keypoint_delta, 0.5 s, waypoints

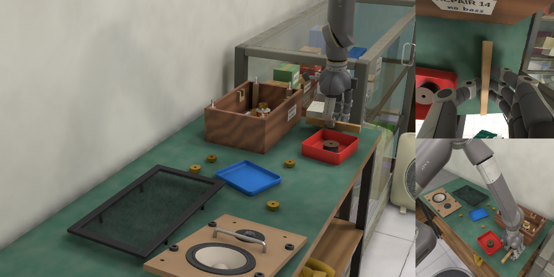R 385 641 1547, 4 100 7, 48 -8 87, 11, tips 0 -17 174, 30 17 177, 0 17 177, -30 17 177. Base. Camera 683, 0 41 91, 100 1 0

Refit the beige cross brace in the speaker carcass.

R492435503505498509495500490t500514494i500493497m500491497r500493497 B500500500
